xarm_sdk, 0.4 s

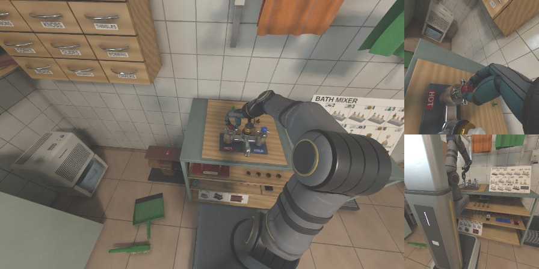R 488 72 902, 0 0 -100, 61 80 0, 14, tips 12 26 104, 17 53 105, 4 52 104. Base. Camera 16 166 1405, 63 6 -77, 9 -100 0
arm.set_servo_cartesian([487.6, 72.1, 902.5, 180.0, 0.2, 142.8])
arm.set_gripper_position(144)
arm.move_thumb(12.0, 26.2, 103.7)
arm.move_index(16.7, 53.0, 104.6)
arm.move_middle(3.7, 52.0, 104.2)
base.move(0.0, 0.0, 0.0)

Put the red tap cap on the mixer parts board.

arm.set_servo_cartesian([495.2, 77.0, 927.0, 180.0, 0.2, 142.7])
arm.set_gripper_position(0)
arm.move_thumb(15.1, 44.6, 97.2)
arm.move_index(16.8, 41.1, 101.1)
arm.move_middle(3.6, 48.0, 103.2)
base.move(0.1, 0.1, 0.0)
